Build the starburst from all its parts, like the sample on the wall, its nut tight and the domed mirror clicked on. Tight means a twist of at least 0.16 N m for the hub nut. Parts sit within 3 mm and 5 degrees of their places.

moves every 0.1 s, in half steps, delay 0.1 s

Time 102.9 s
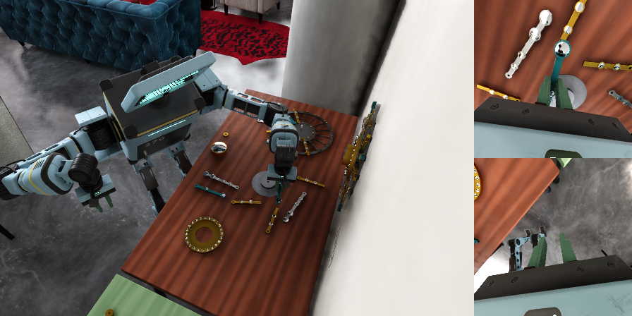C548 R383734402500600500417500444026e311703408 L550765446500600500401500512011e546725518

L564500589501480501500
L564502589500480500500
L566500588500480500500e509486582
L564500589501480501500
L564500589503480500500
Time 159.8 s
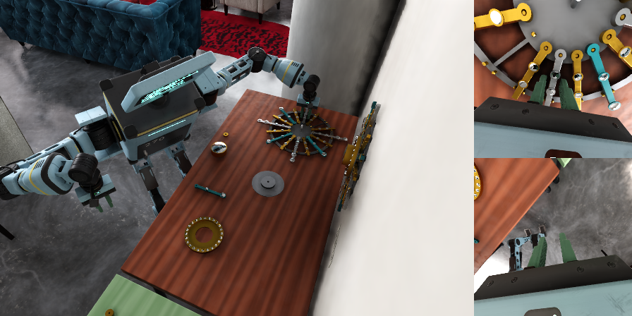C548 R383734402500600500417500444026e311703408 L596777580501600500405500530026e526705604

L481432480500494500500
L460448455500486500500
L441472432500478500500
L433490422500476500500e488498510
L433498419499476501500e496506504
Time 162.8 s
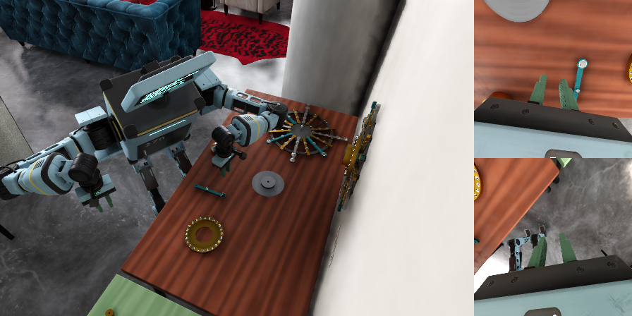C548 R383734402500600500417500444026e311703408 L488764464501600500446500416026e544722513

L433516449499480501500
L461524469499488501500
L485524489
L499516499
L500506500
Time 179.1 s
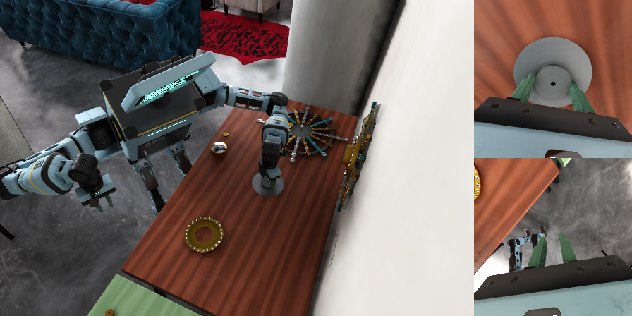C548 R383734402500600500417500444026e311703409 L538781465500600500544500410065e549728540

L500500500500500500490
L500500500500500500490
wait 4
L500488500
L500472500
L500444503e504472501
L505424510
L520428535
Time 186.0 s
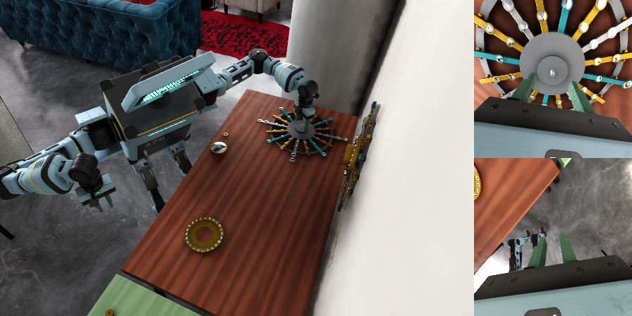C548 R383734402500600500417500444026e311703409 L585765549500600500544500410058e529706601

L429492421500506500500e514506485
L427500419500506500500e518510481
L426500421500506500500
L427500419500506500500
L427500419499506501500
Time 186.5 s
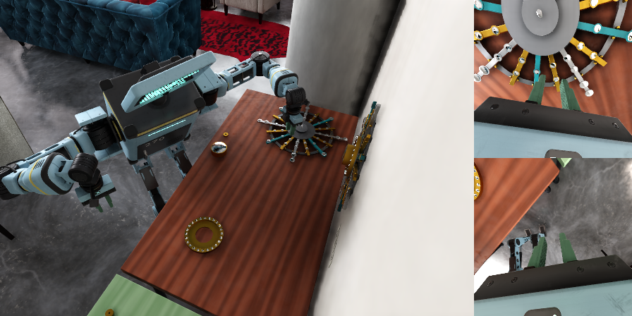C548 R383734402500600500417500444026e311703409 L566761528500600501539500408030e532707597

L427500419499506501500
L428500422500506500500
L428500422500506500500
L427500419499506501500
L429498421499506501500e535520415
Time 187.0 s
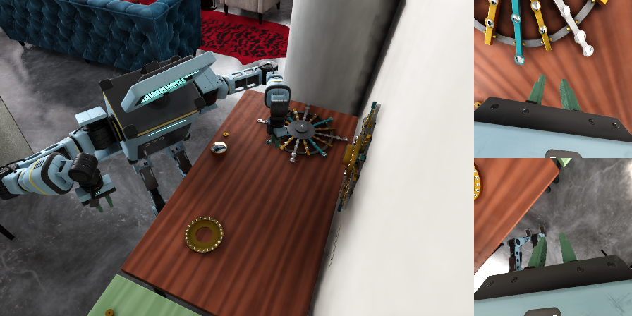C548 R383734402500600500417500444026e311703409 L546762506501600501534500406030e542713582

L429498421500506500500
L427498419500506500500
L427500419499508501500
L427500419499508501500
L429500421500506500500
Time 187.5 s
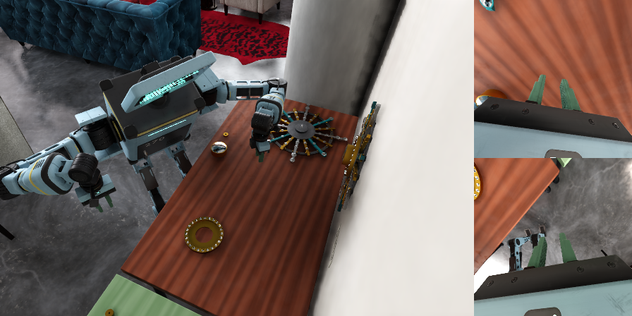C548 R383734402500600500417500444026e311703408 L526761484500600500528500404030e550719555

L429500421500506500500e495508387
L427500419499506499500
L427498419497506500500
L426498421499506501500e470500394
L428500422500506500500e466478398
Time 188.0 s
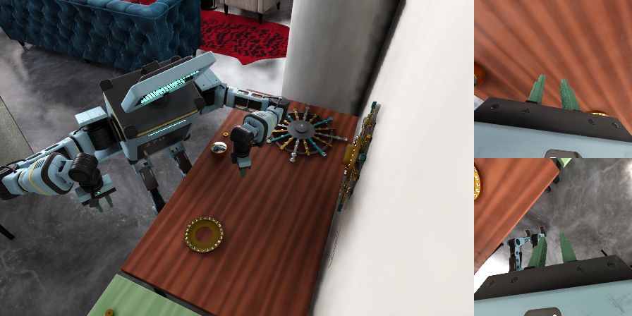C548 R383734402500600500417500444026e311703408 L507761461500600500522500403030e547722523

L427500419500506500500e459476400
L429500421499506501500e452490407
L429498421499506501500e446496412
L429500421497506500500e440496417
L427500419497506500500e433494419
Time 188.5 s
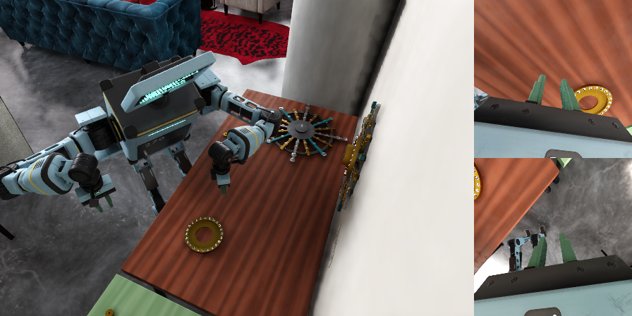C548 R383734402500600500417500444026e311703408 L487761439500600501517501401030e535718496

L428502422500506500500
L436518430500506500500
L450530443
L472536469499502501500
L491532489
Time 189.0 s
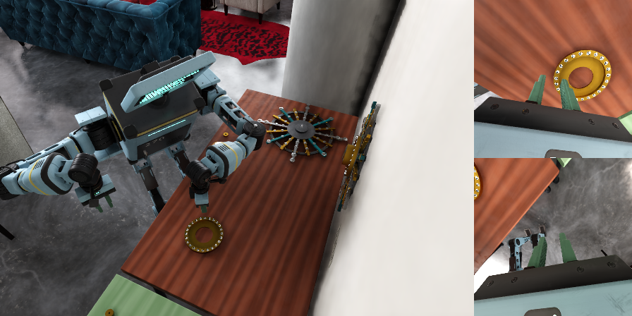C548 R383734402500600500417500444026e311703409 L469765419500600501512501401030e517719478

L501520499
hold
hold
hold
hold
L501510499
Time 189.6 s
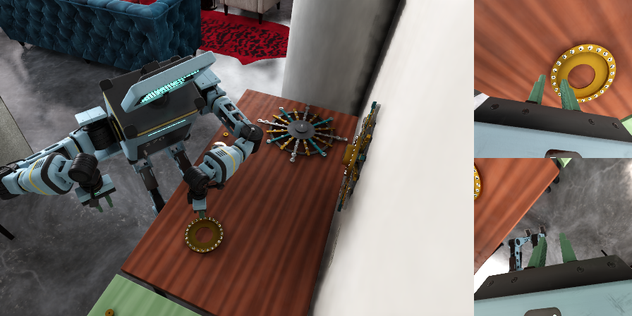C548 R383734402500600500417500444026e311703409 L468769418500600500512500401030e515721477

L501522499
L503538497
L503548497
L501542496e499514501
L500528497
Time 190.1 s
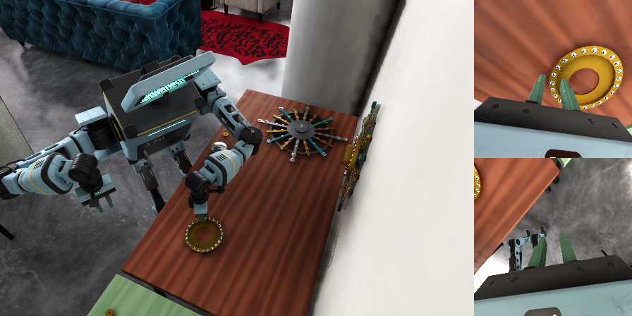C548 R383734402500600500417500444026e311703409 L468777417500600500512500401030e515725477

L500512500
hold
L500500500
hold
L500500500500500500470
L500500500
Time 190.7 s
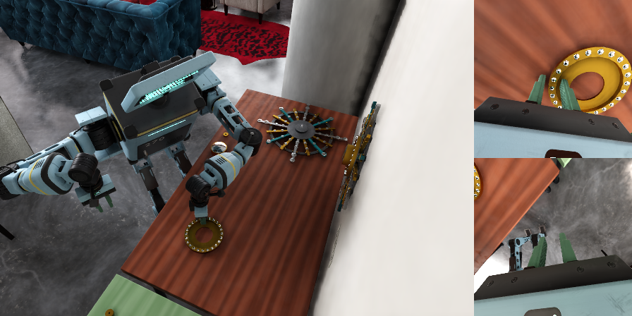C548 R383734402500600500417500444026e311703409 L468781417500600500512500401030e515726477

hold
hold
hold
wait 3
L500486500
L500468500
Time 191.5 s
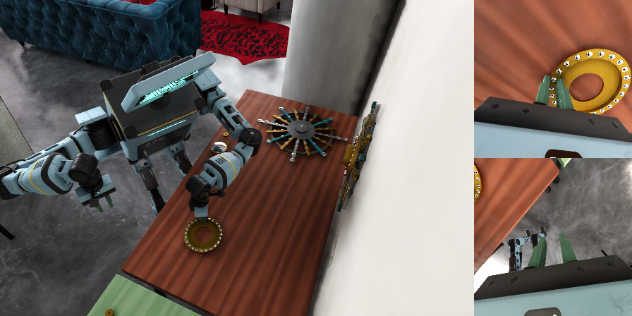C548 R383734402500600500417500444026e311703409 L468781417500600500512500401014e515726477

L503440503
L506420511497498500500
L527426536497492500500
L548446560499488499500e560476547
L563472577499484499500e572490566
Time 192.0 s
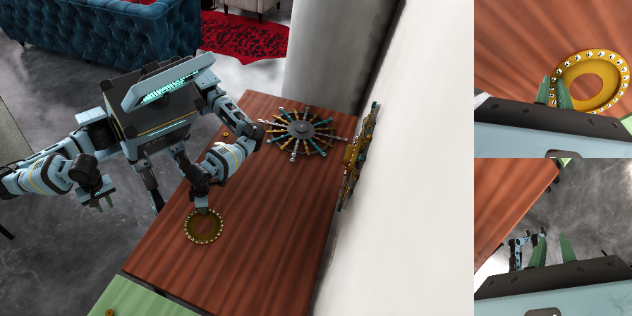C548 R383734402500600500417500444026e311703409 L471766421500600500514500401014e519720479

L567492584500482500500e571498574
L567502586501482501500
L567502586500482500500
L567500589500482500500
L567500589500482500500
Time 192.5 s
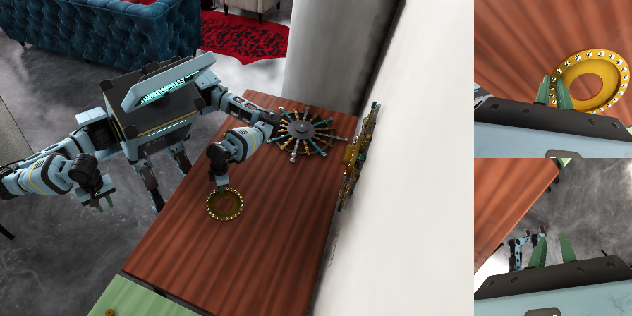C548 R383734402500600500417500444026e311703409 L488762443500600500530500405014e538719500

L567500586500482500500e544496603
L566500585500480500500e538494612
L567500586500480500500e529494613
L567502586500480500500e522494621
L567500586500478500500e512492623
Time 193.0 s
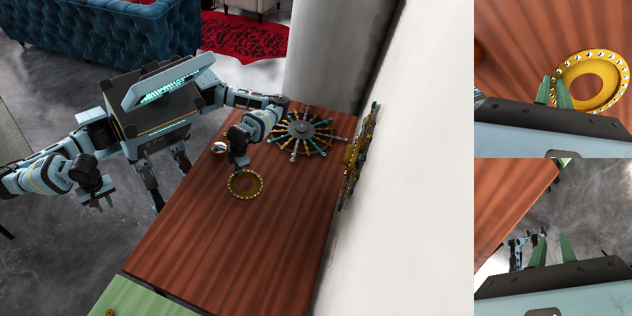C548 R383734402500600500417500444026e311703409 L506762467499600500547500412014e549719529

L566498585499474499500e501488620
L564500587500468497500e492484621
L566500585500466500500e481482618
L566498585500466500500
L566498585500464500500
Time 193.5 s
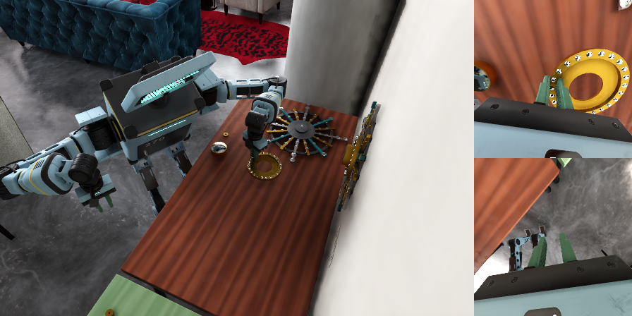C548 R383734402500600500417500444026e311703409 L524762491499600500569501427014e549716563

L566500585499464499500
L566498585500464497500
L566498585501464499500
L566498585500464500500e449482573
L566500585499466499500e447488566
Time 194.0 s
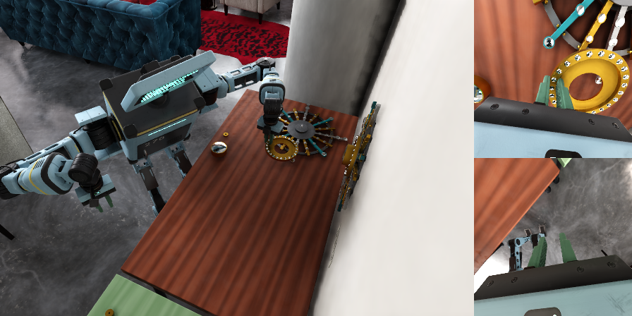C548 R383734402500600500417500444026e311703409 L542762515499600501589501455014e537709591

L566498585500466497500
L566498585501464499500
L566500582501464499500
L563500580500466497500
L557500571500470497500e475496521
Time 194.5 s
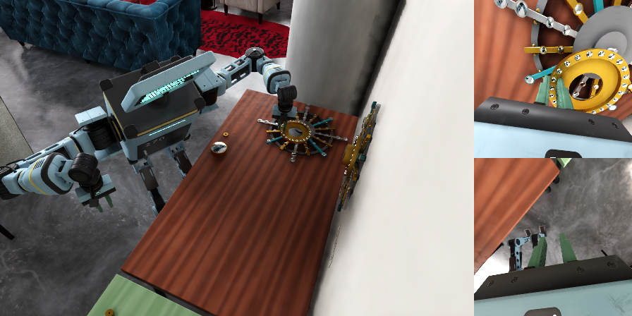C548 R383734402500600500417500444026e311703409 L560762539499600501599501487014e524705605

L540504551500480497500e484504515
L521508527501490499500
L509506511501496499500
hold
hold
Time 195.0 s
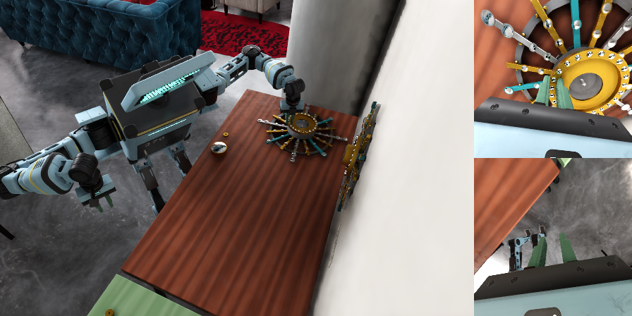C548 R384734402500600500417500444026e311703409 L569764551499600501600501504014e520705609

hold
L499498499500500497500
hold
L500498500
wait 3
L501500501500502497500
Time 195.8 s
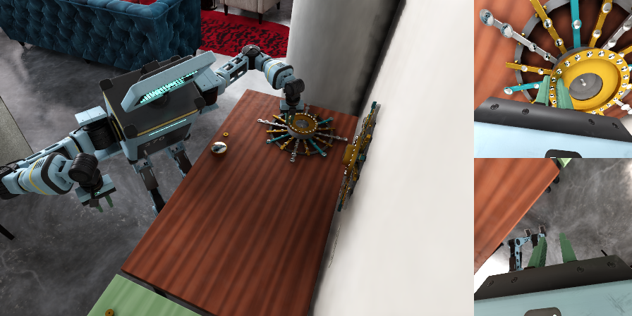C548 R383734402500600500417500444026e311703409 L569764551500600501600500504014e520705609

L502504504500506497500
L500510508500512497500
L500512511498516496500
L502514513498518496500
L502514513498518496500
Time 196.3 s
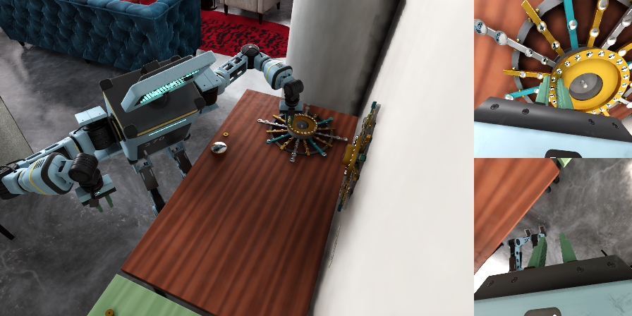C548 R383734402500600500417500444026e311703409 L570767553502600500600498494014e519704610

L500516511498514496500
L500516508498512496500
L502516504
L501516501
L500514500500500500500
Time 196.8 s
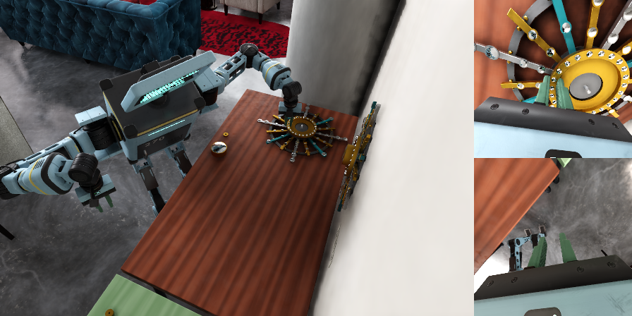C548 R383734402500600500417500444026e311703409 L570772555503600499599497483014e517704611

L500512500
L500506500
L500502500500500500515
L500500500
hold
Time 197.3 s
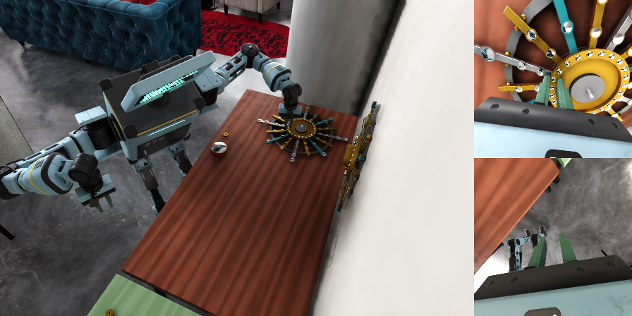C548 R383734402500600500417500444026e311703409 L570774556502600499599498483021e518704611

hold
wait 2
L500486500
L499468499500500500514
L487448488500504500500e493500505
L475436471500510500500e499504501
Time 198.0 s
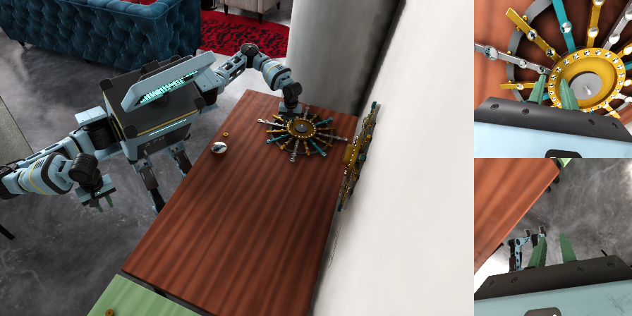C548 R383734402500600500417500444026e311703409 L570771555503600499599497483029e517703611

L460452446501518499500e512508492
L445478424501524499500
L437496415501528501500
L436500413501528501500
L436500411501528501500
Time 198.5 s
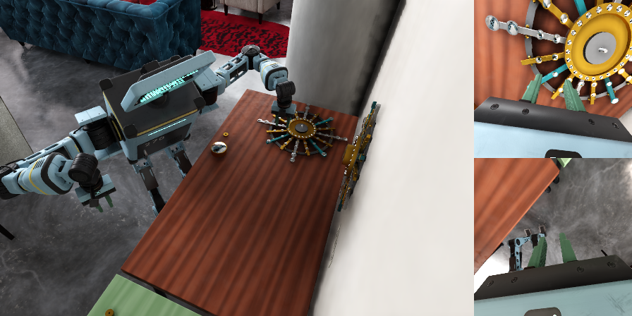C548 R383734402500600500417500444026e311703409 L558761539503600499594497466043e522705608

L436500411501528501500
L436500413500528500500
L437500415500528500500
L437500412500530503500
L437500412500528503500
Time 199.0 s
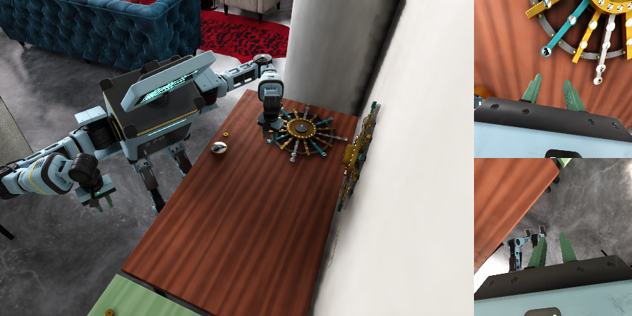C548 R383734402500600500417500444026e311703409 L540761515502600500581498442043e536709591

L436498413500528500500
L433498416500528500500e541522388
L426500421500528500500e532516383
L421500427500528500500
L414500434499528501500
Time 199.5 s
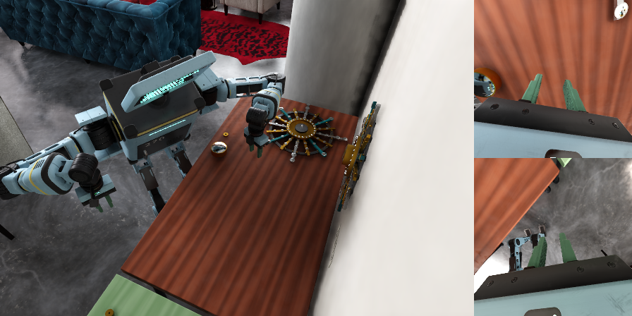C548 R383734402500600500417500444026e311703409 L522761491501600500563499422043e549716562

L413498441499528501500
L414500445501526501500
L423500451501524501500
L442500463499518501500
L465500479499510501500
